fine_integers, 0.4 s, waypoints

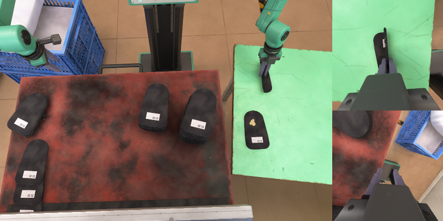R 302 -405 240, -21 1 -98, -95 -24 20, 34. L 261 439 18, 27 6 -96, -5 -100 -7, 7. Camera 754 -2 1003, -32 -1 -95, 3 100 -2
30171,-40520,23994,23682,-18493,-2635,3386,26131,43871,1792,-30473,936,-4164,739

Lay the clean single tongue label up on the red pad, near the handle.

30248,-40407,24021,23664,-18485,-2635,3386,26530,43295,2997,-30670,888,-4133,12
